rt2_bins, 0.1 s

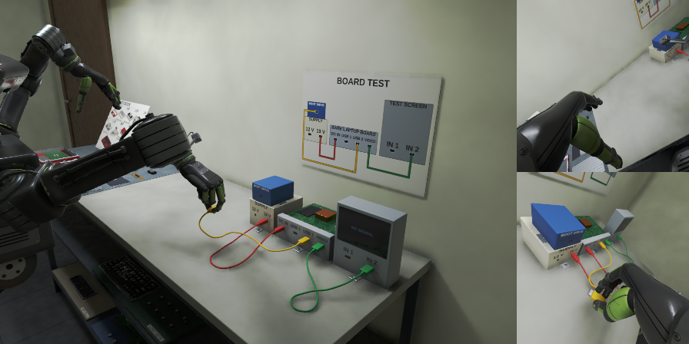R 474 -255 110, 11 2 -99, 38 -93 2, 10, tips 17 33 124, 24 59 126, 5 57 124, -10 40 63, -20 39 55. L 332 133 359, 0 0 -100, -100 0 0, 96, tips 15 12 123, 21 -106 124, 4 -106 125, -13 -107 122, -28 -104 102. Base. Camera -61 -1048 521, 63 71 -31, 75 -67 0

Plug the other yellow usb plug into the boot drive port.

0 133 121 130 129 127 112 255 128 128 128 128 128 128 128 128 128 128 128 128 128 128 128 128 128 128 128 128 128 0 128 128 128 128 128 128 128 128 128 128 128 128 128 128 128 128 128 128
